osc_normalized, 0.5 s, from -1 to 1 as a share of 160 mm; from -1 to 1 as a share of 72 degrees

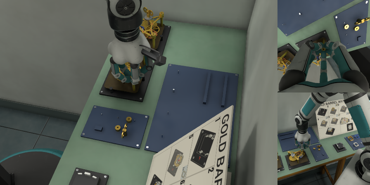R 533 -55 80, 0 0 -100, -94 35 0, 11, tips 0 -14 146, 12 -4 146, 8 10 146, -8 11 146, -13 -4 147. Base. Camera 421 -609 711, 14 61 -78, 95 -30 -6

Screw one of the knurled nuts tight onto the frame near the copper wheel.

[-0.006, 0.001, -0.018, 0.000, 0.000, 0.000, 1.00, 0.000, 0.000, 0.000, 0.000, 0.000, 0.000, 0.000, 0.000, 0.000, 0.000, 0.000, 0.000, 0.000, 0.000, 0.000, 0.000, 0.000, 0.000]
